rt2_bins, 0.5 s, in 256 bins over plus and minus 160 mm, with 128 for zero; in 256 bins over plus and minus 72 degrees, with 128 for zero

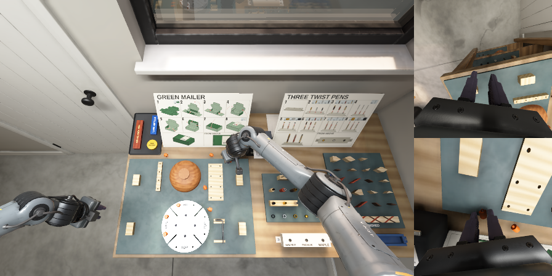R 460 -115 900, 0 0 -100, -37 93 0, 22. L 220 431 991, 0 0 -100, 92 -40 0, 27. Base. Head 0 69. Camera 216 0 1813, 36 0 -93, 0 -100 0

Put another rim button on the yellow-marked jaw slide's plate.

0 128 128 115 128 128 129 255 128 128 128 128 128 128 183 128 128 128 128 128
